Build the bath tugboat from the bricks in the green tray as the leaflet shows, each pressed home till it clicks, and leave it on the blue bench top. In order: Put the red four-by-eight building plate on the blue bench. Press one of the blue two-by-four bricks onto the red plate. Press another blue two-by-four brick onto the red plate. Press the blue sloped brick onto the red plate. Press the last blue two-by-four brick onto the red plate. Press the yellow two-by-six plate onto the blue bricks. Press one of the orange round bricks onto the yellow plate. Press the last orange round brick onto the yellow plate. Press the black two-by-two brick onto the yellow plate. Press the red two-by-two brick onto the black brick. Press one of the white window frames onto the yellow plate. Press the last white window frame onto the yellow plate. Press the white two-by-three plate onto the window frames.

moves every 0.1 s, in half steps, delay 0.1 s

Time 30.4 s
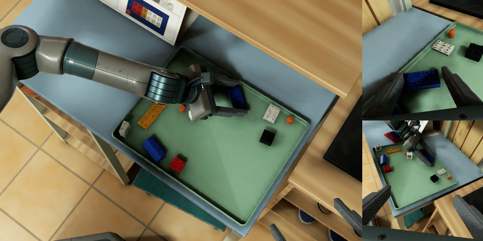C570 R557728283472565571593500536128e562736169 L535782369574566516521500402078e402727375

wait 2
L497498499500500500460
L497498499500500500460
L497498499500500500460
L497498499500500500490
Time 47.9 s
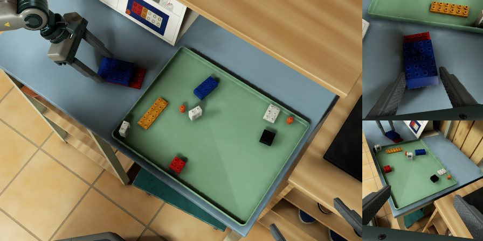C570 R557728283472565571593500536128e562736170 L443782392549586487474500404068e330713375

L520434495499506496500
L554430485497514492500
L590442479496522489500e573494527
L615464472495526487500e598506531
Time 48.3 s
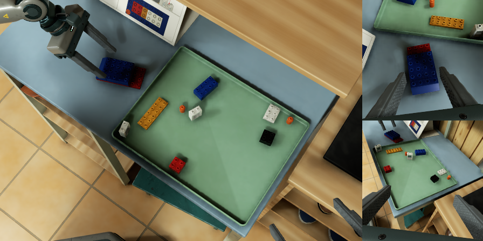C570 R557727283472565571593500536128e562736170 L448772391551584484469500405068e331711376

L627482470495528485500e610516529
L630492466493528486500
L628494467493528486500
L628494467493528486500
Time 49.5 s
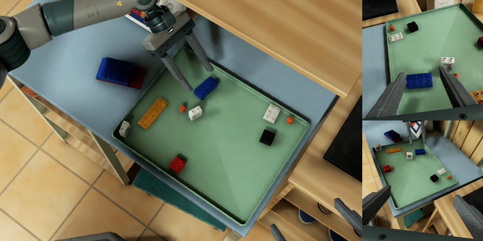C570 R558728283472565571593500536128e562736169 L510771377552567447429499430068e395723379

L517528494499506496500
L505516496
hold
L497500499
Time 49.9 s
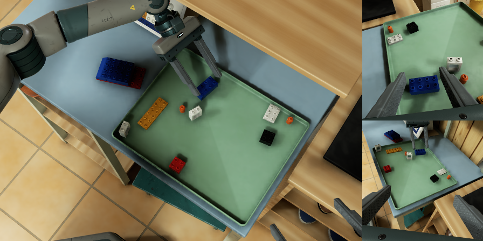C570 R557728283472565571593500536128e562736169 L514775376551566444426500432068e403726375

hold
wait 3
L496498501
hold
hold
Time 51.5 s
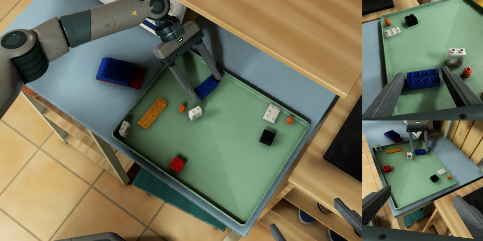C570 R557728283472565571593500536128e562736169 L514782376551566444426500432077e404730374

L497498499500500500460
L497498499500500500460
L497498499500500500460
L497498499500500500490
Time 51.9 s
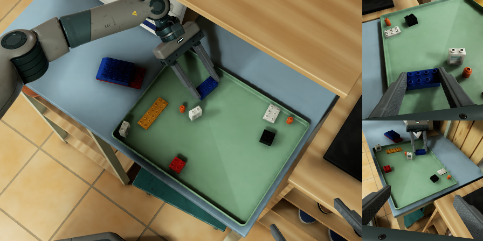C570 R557728283472565571593500536128e562736169 L514782376551566444426500432062e404730374

L497498499500500500490
L497498499500500500490
L496494499
L492474501500496500500
L484450503500490500500
L451438511501480497500e412472533
L415442517499470498500
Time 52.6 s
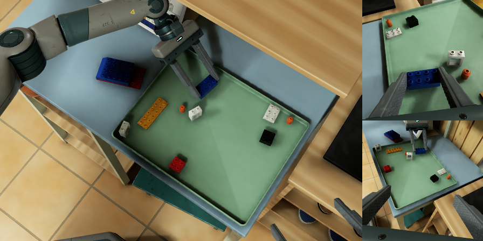C570 R558728283472565571593500536128e562736169 L513779377552566446428499431062e401728375

L383456522499464498500
L368470523497460499500
L364480525497460499500
L364488525497460499500
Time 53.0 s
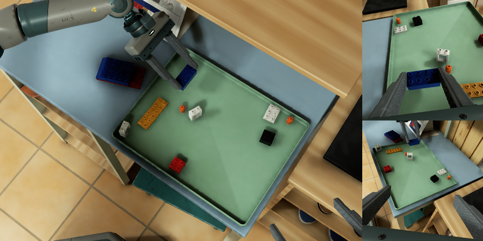C570 R557728283472565571593500536128e562736169 L497771380562566458443501418062e374724381

L369496525498462501500
L376506523498464501500
L405524519498470501500
L434542513498478501500e429498480
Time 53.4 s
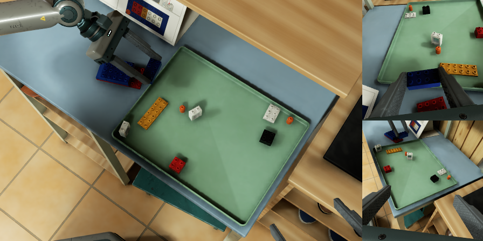C570 R557728283472565571593500536128e562736169 L475770385570566473464500407062e346721379

L466548506500486500500e468510488
L486542503e487510494
L496528499
L497512499
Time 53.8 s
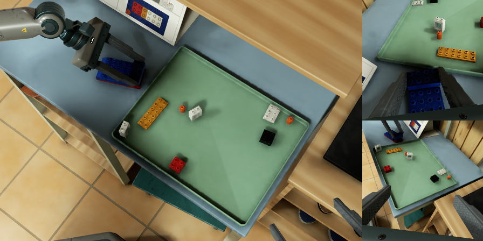C570 R557728283472565571593500536128e562736170 L467777387573566480474499403062e337722376

hold
hold
L498500501
L498502501500498500500
L498504501
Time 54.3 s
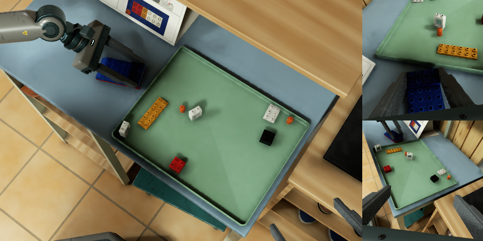C570 R557728283472565571593500536128e562736170 L467779387573566480474500403062e337722376

L498504501
L497504499
L497506499
hold
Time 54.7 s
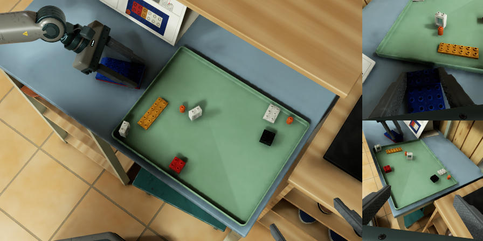C570 R557728283472565571593500536128e562736170 L466780387573566481475500403062e336723376

hold
hold
L499508498
L499514498
L499522498501500502500
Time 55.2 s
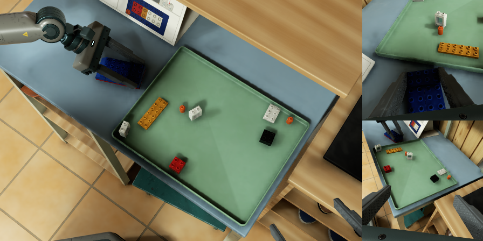C570 R557728283472565571593500536128e562736170 L466781387573566481475500403062e336723376

L499528498
L499534498
L499538498500500506500
hold
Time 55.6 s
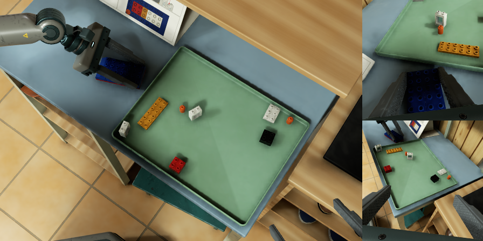C570 R557727283472565571593500536128e562736170 L466781387574565481475500403062e337724375

L497532499
L497522499
L497514499501500502500
L497506499
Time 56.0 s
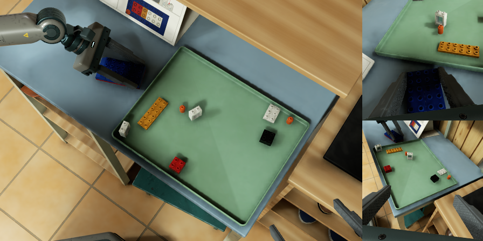C570 R557728283472565571593500536128e562736170 L466781387573565481475500403062e337724376

L497500499
hold
hold
L499498498
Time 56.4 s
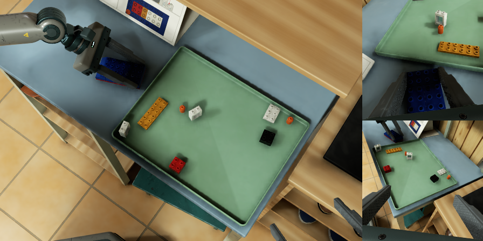C570 R557728283472565571593500536128e562736170 L467781387573566481475500403062e337724376

L497498499500500500500
hold
hold
hold
L499498498500500500510
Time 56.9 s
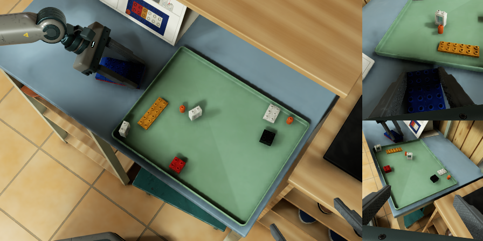C570 R557728283472565571593500536128e562736170 L466781387573566481475500403062e336723376

L499498498500500500506
hold
hold
L497484499
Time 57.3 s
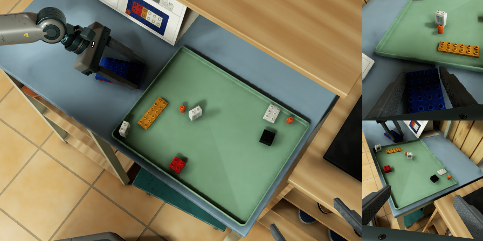C570 R557728283472565571593500536128e562736170 L466781387573566481475500403068e336723376

L500458500500498500500
L501442497500488500500
L505442490501476502500
L510454480501464504500
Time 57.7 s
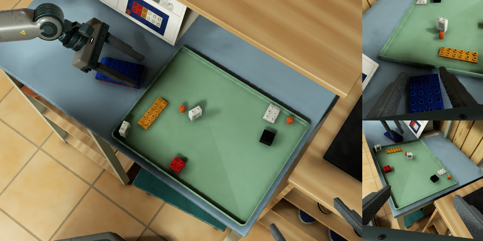C570 R557728283472565571593500536128e562736170 L467775387573566484479500402068e336721376

L515466471501458502500
L517476464501456502500
L518484460498456501500
L519486459498454501500
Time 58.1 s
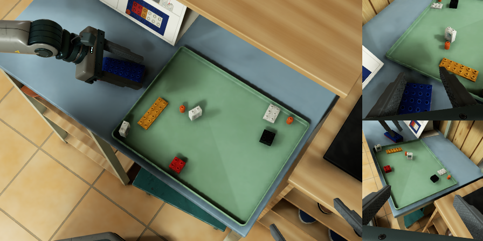C570 R557728283472565571593500536128e562736170 L469770382574568502502500400068e335716376

L519490459498454501500
L519492459501452502500
L519494459501452502500
L517496458501452502500
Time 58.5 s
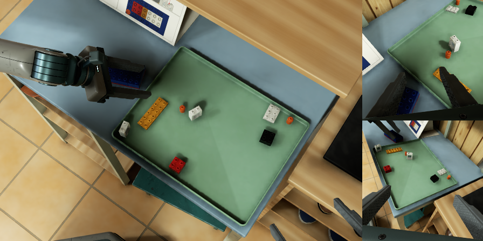C570 R557728283472565571593500536128e562736170 L473769375570569521529500404068e341720378

L518500460500454500500
L515504459498454501500e608544504
L515508459498454501500e617540501
L511516460499454503500
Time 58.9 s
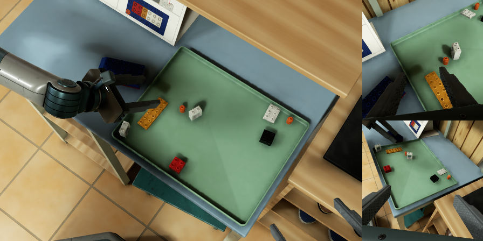C570 R557728283472565571593500536128e562736170 L476769368561569538553500415068e356728379

L509526465499454503500
L505532471499456503500
L502536480501462502500
L499532490501472502500
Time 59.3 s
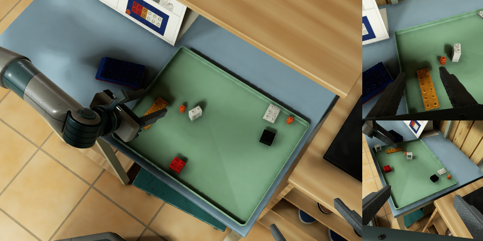C570 R558728283472565571593500536128e562736170 L478774363548571552573499432068e375736378

L497520497
hold
hold
hold
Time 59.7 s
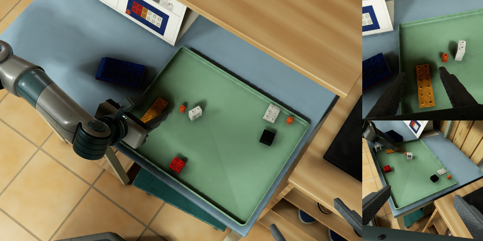C570 R557728283472565571593500536128e562736170 L478777362543571556580500439068e382741375

hold
L497512499500500500477
L497526499
L497534499
L497530499
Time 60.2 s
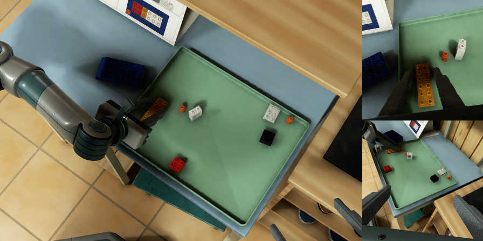C570 R557728283472565571593500536128e562736170 L478779362543571556580500439045e382742375

L497520499
hold
hold
hold
